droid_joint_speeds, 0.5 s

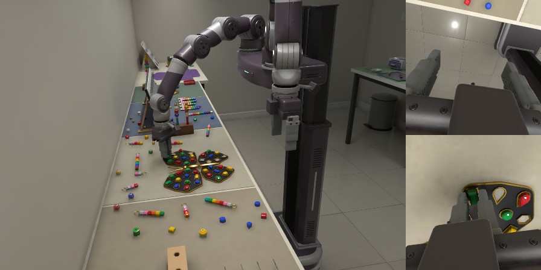R joints -30 87 10 44 0 39 71, 500 69 27, 0 -1 -100, -66 -76 1, 17. L joints 71 19 32 110 0 19 -72, 163 492 240, 0 0 -100, 0 -100 0, 94. Torso joints 865. Base. Camera 470 1239 599, -10 -91 -40, -99 14 -6

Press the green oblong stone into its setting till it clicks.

[0.02, -0.11, 0.10, 0.14, 0.00, -0.13, -0.02, 0.82, 0.00, 0.00, 0.00, 0.00, 0.00, 0.00, 0.00, 0.00, 0.000, 0.000, 0.000, 0.000]
